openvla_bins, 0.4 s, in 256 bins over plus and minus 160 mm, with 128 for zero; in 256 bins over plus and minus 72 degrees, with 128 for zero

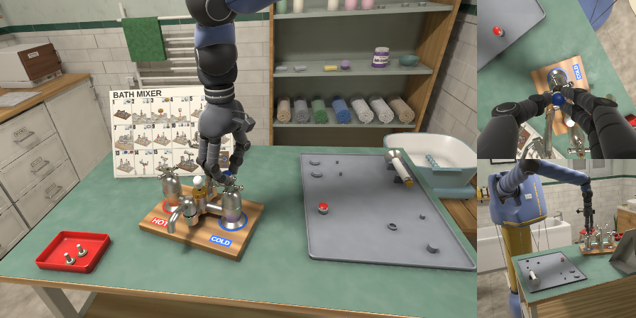R -27 27 653, 6 84 55, -72 41 -56, 13, tips 0 -19 176, 15 17 178, -15 17 178. Base. Camera 552, -6 -84 -54

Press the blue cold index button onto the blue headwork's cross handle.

133 132 125 128 128 128 0 128 128 128 128 128 128 128 128 128 128 128 128
